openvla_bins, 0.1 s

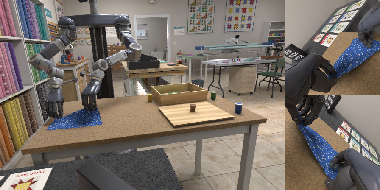R -439 104 902, 6 97 23, 23 21 -95, 31, tips 15 24 124, 21 70 125, 4 70 125, -13 70 121, -28 73 110. L -274 67 872, 3 98 21, 29 -21 93, 0, tips 16 -42 122, 21 -57 124, 4 -59 125, -13 -54 122, -28 -57 109. Base. Camera 360, -5 -96 -28

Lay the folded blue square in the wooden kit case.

129 128 127 128 128 128 103 128 127 128 128 129 128 128 129 128 128 129 128 128 129 128 128 126 127 128 128 128 0 128 128 128 128 128 128 128 128 128 128 128 128 128 128 128 128 128 128
